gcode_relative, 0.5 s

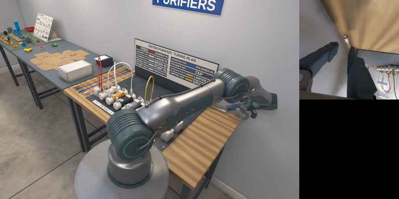R 776 98 62, 5 74 -67, -100 8 1, 30. Base. Camera -139 -369 727, 46 68 -57, 84 -53 4

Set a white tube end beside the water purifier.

G91 G1 X4.8 Y1.3 Z-7.5
